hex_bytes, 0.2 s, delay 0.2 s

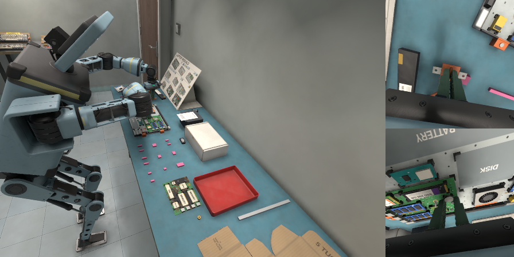R -220 680 1067, 44 88 21, -43 0 90, 17. L -248 686 1346, 0 100 0, -82 0 -57, 4. Base. Camera 713, 5 58 81, 100 -9 0

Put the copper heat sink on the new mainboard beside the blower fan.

7FC7FC7E7800800800B4D8017FF7F7800800800FFF800800800
